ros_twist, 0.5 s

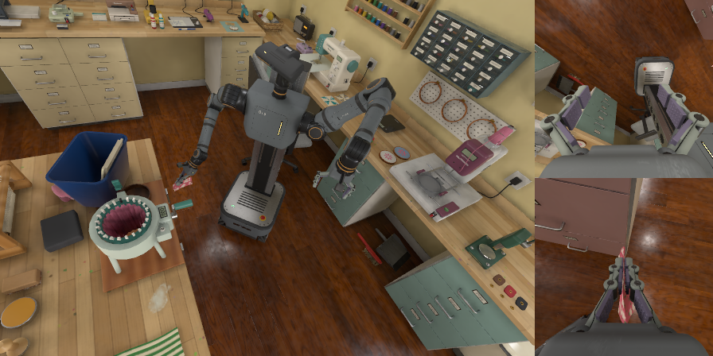R 292 -434 516, 56 -37 -74, -56 -83 0, 1. L 401 338 1060, 0 0 -100, 0 -100 0, 106. Camera 1027 166 1756, -64 -7 -77, -32 93 18

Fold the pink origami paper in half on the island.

right_twist: {linear: {x: -0.001, y: -0.001, z: 0.009}, angular: {x: 0.00, y: 0.00, z: 0.00}}
right_gripper: {position: 0.000}
left_twist: {linear: {x: 0.000, y: -0.001, z: 0.010}, angular: {x: 0.00, y: 0.00, z: 0.00}}
left_gripper: {position: 0.106}
